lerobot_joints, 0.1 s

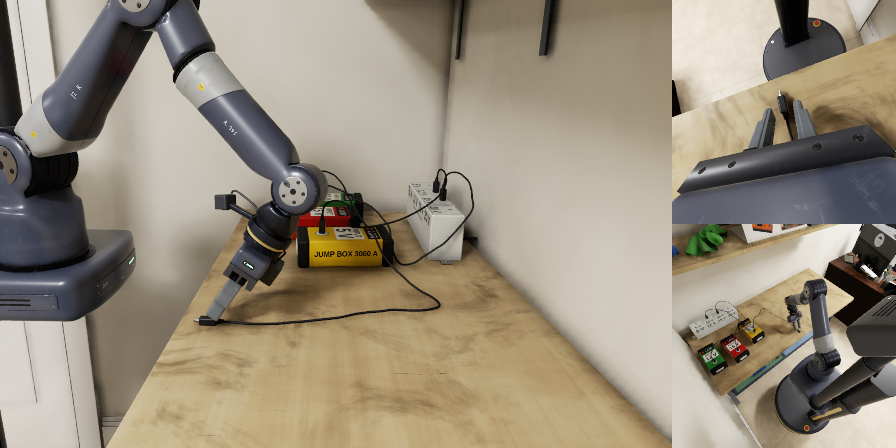R joints 18 51 84 -9 78 -11, 396 -144 872, -55 2 -83, 5 100 -1, 29. Torso joints 511. Base. Camera 560 -882 1223, 2 96 -28, 100 -1 2
{"j1.pos": 18.1, "j2.pos": 51.3, "j3.pos": 83.7, "j4.pos": -8.8, "j5.pos": 77.8, "j6.pos": -10.5, "grip.pos": 26, "t1.pos": 511.1, "forward.pos": 0.0, "left.pos": 0.0, "turn_left.pos": 0.0}

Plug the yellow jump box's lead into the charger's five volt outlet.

{"j1.pos": 18.3, "j2.pos": 52.0, "j3.pos": 85.4, "j4.pos": -9.0, "j5.pos": 75.3, "j6.pos": -10.4, "grip.pos": 26, "t1.pos": 511.1, "forward.pos": -0.1, "left.pos": 0.2, "turn_left.pos": 0.0}
